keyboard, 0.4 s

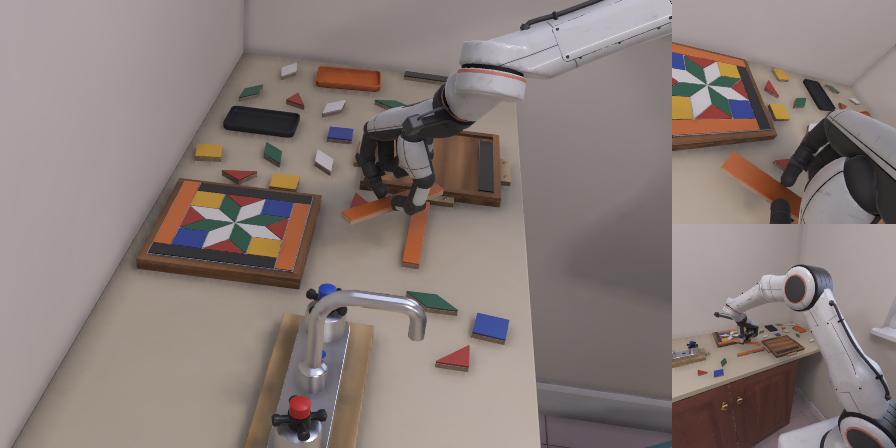R 130 707 1173, -1 100 -1, -60 0 80, 8, tips 25 45 155, 25 85 157, 9 64 90, -14 60 80, -31 59 73. Base. Camera 768, 4 54 84, 100 -7 0

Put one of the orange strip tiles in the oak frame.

> d22 w56 e16 x8
